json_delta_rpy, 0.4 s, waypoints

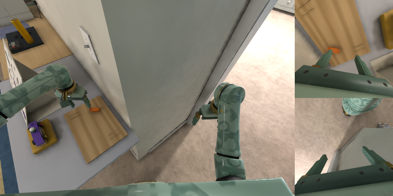R 383 -296 90, 0 0 -100, 0 100 0, 110. L 498 311 104, -1 0 -100, 7 100 0, 71. Base. Camera 122 -4 660, 59 -3 -81, -5 -100 0

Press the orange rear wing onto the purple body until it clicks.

{"right": {"position": {"x": -0.5, "y": 0.2, "z": 0.3}, "rotation": {"roll": 0.1, "pitch": 0.0, "yaw": 0.0}}, "left": {"position": {"x": 20.9, "y": -40.8, "z": -32.2}, "rotation": {"roll": 0.0, "pitch": -0.5, "yaw": 1.0}}, "base": {"forward": -0.1, "left": -0.1, "turn_left": 0.0}}
